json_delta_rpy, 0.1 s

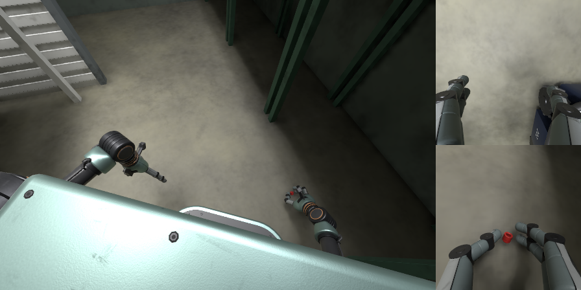R 440 -277 23, 61 21 -77, 60 -75 28, 23, tips 0 -20 145, 12 19 147, -12 20 147. L 293 359 219, 0 0 -100, 0 -100 0, 126, tips 0 75 145, 12 -74 147, -12 -74 147. Base. Camera 116 17 900, 49 12 -86, 25 -97 0

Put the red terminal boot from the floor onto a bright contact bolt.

{"right": {"position": {"x": -0.4, "y": -0.2, "z": -2.8}}}
